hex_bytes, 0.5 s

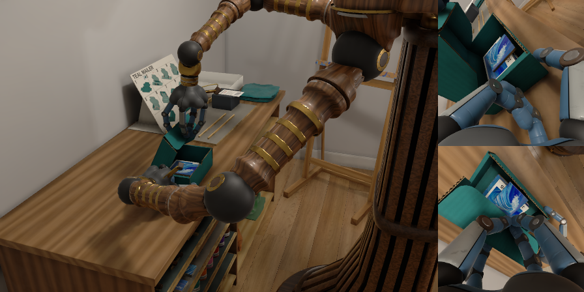R -112 613 1392, -6 100 3, -31 1 -95, 1, tips 0 -10 179, 12 1 180, 0 10 179, -66 0 179. L -156 759 1290, 33 41 85, 93 -1 -36, 154, tips 0 66 181, -28 0 107, 0 -108 176, 16 0 138. Base. Camera 803, 0 43 90, 100 0 0

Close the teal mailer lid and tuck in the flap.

9458049707E755E7EAFFF8008008008008008007FF7FC7F883C80D8028048047FF800800800494800800800800800800800800800800800800800800800
